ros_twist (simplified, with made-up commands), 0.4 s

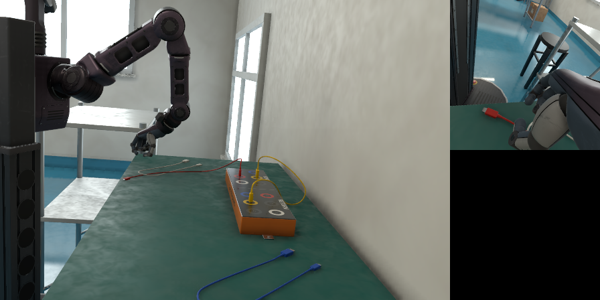R 193 -296 73, -30 6 -95, 19 98 0, 13, tips 14 22 90, 14 57 91, 5 36 62, -8 34 56, -18 33 50. Base. Camera -920 -978 376, 92 33 -20, 35 -93 9

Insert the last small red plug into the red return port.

twist: {linear: {x: -0.020, y: 0.039, z: -0.094}, angular: {x: 0.06, y: 0.43, z: 0.22}}
gripper: {position: 0.013}
thumb: {thumb_x: 0.000, thumb_y: 0.000, thumb_z: 0.000}
index: {index_x: 0.000, index_y: 0.000, index_z: 0.000}
middle: {middle_x: 0.000, middle_y: 0.000, middle_z: 0.000}
ring: {ring_x: 0.000, ring_y: 0.000, ring_z: 0.000}
little: {little_x: 0.000, little_y: 0.000, little_z: 0.000}
cmd_vel: {linear: {x: 0.000, y: 0.000}, angular: {z: 0.000}}
